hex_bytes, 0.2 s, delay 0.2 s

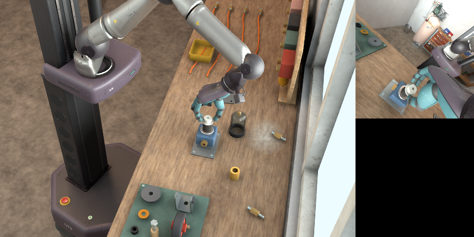R 106 1051 1052, 0 100 -1, -99 0 12, 32, tips 15 23 124, 24 70 125, 6 70 125, -10 40 66, -22 39 59. Base. Camera 1179, 1 71 70, 100 -1 0

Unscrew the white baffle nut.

8008008007E980D6F2CED8017D38018018208028007F4800800800800800800800800800800
